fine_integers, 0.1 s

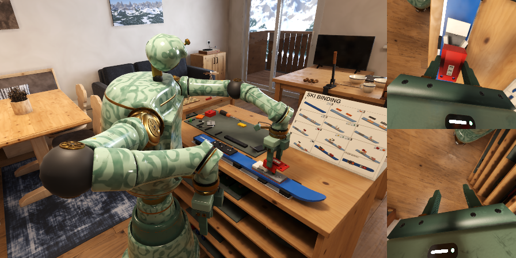R 281 -372 129, 0 0 -100, 17 98 0, 54. L 533 -19 101, -1 0 -100, 71 70 -1, 49. Base. Camera 321 -848 653, -12 89 -44, 99 11 -4
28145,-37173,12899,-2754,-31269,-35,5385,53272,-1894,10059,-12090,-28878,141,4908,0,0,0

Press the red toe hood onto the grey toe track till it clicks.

28205,-37160,12882,-2752,-31263,-30,5385,53275,-1825,9811,-12093,-28892,57,3910,-20,-1,1
